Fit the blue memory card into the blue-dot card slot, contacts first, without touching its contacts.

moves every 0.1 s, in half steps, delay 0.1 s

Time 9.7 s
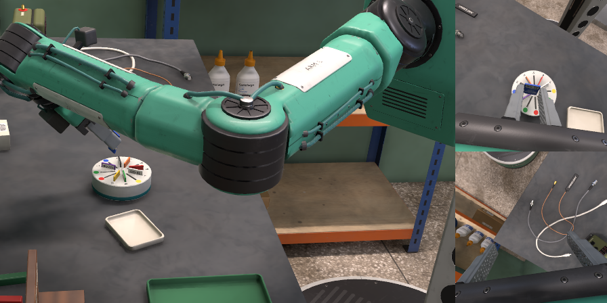C529 R491591637500600500444500417110e561569688 L468645519557570544563497422023e516603446

L503510508520476478500
L504510505519476481500
L504516501512484487500e506516498
L504522501e499514503
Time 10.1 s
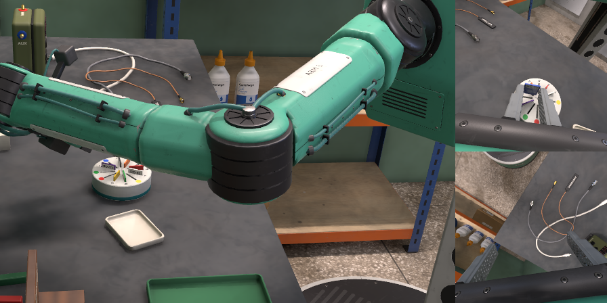C529 R491591636500600500444500417110e561569688 L468647519558557558572497431023e519606445

L503516501
hold
hold
hold
L503500501
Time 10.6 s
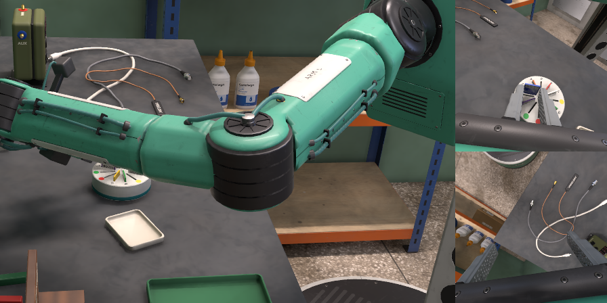C529 R491591637500600500444500417110e561569688 L468650519558557559572497431023e519608445

L501504504498502501500
L501508504
L503508501
L504510501
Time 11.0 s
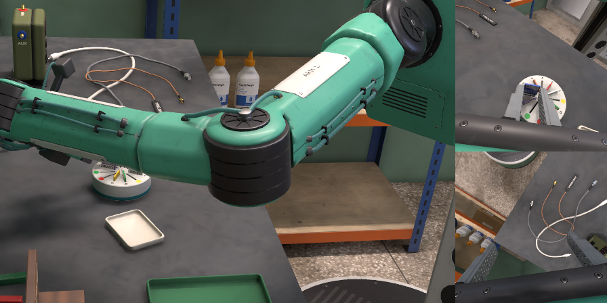C529 R491591637500600500444500417110e561569688 L468652520558557558572497431023e518606445

L504508501
L503504501
L502500499
hold
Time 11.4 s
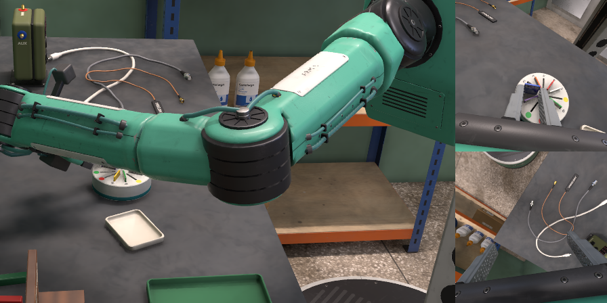C529 R491591637500600500444500417110e561569688 L468653520558557558572497431023e517606445

hold
L503500501489500510509
L502500499480500520500
L502500499475502526500
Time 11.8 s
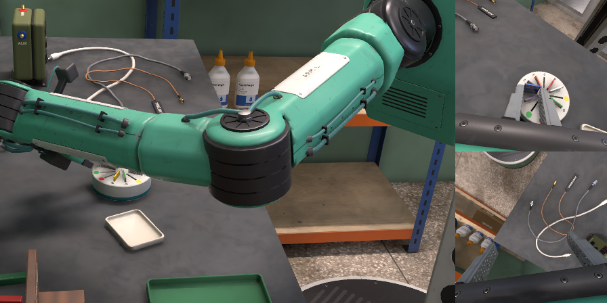C529 R491591637500600500444500417110e561569688 L468654520554566553572497431023e519608445

L501500497475502526500
L501500497475500526500
L502500499475500526500
L500498500475502526500
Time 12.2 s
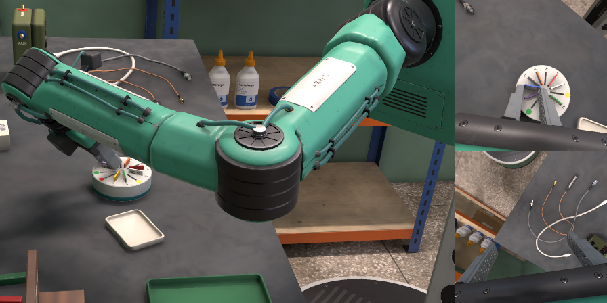C529 R491591637500600500444500417110e561569688 L467654519539583539572498431024e522611444

L500498500475502526500
L502498499475500526500
L502498499477500525500
L502498499477502525500
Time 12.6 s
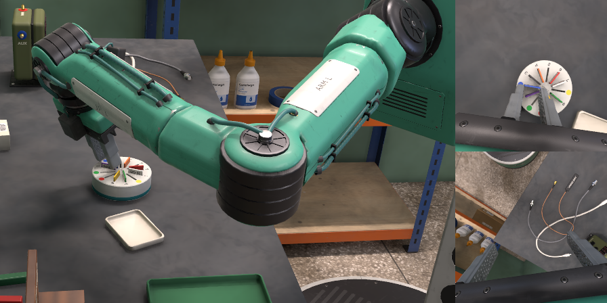C529 R491591637500600500444500417110e561569688 L467654519522595522572499431024e522611443

L502498499475502524500e494484500
L502496499475502524500
L503496501477502523500
L503496501486500516500
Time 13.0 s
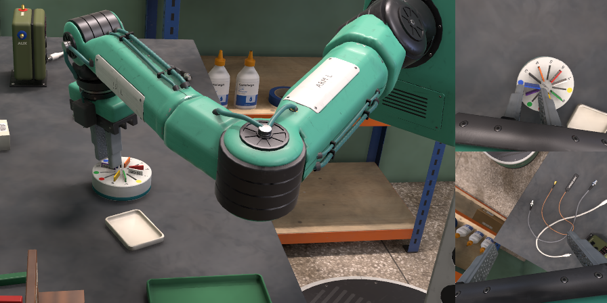C529 R491591637500600500444500417110e561569688 L467654519503600503571500430024e521609444

L503498501496500506500
hold
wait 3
L502500499
hold
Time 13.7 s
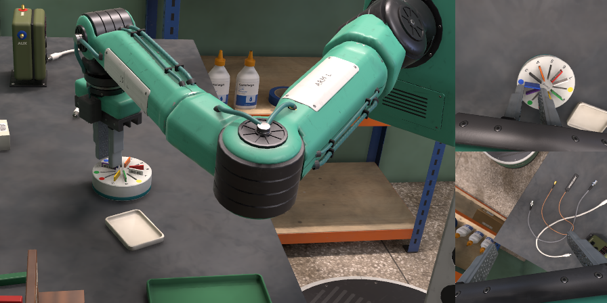C529 R491591637500600500444500417110e561569688 L467654519502600503572500430024e521609444

hold
hold
L503498501498500501510
L503498501498500501507
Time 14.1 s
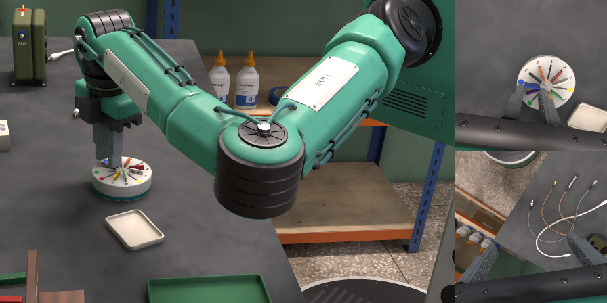C529 R491591637500600500444500417110e561569688 L467655519502600502572500430033e521609444

L503496501500500500500
hold
L504490499500500500507
L502476499
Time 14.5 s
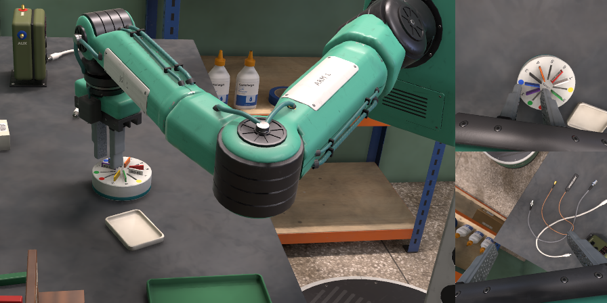C529 R491591637500600500444500417110e561569688 L467653519503600502572500430038e521609444

L503456501500500500522
L503434501
L503414501500500500522
L503400501
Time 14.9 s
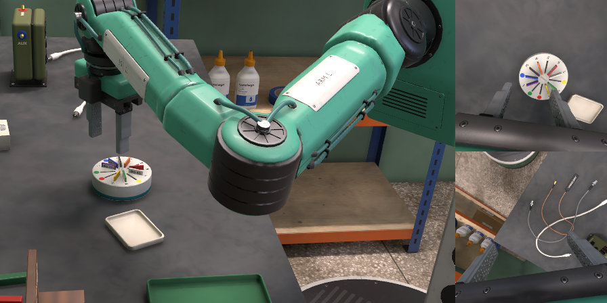C529 R491591637500600500444500417110e561569688 L467638519502600503572500430080e519607445

L503406501
L503422501
L503450501
L503478501
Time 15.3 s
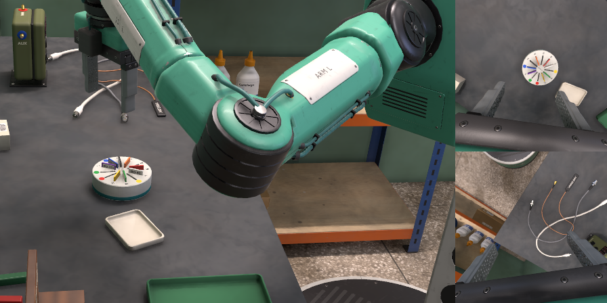C529 R491591637500600500444500417110e561569688 L467625519503600502572500430080e515603447

L502494499
hold
hold
hold
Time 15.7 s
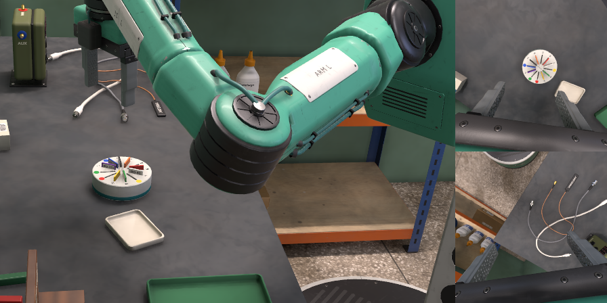C529 R491591637500600500444500417110e561569688 L467624519503600502572500430080e515603447

hold
hold
hold
hold
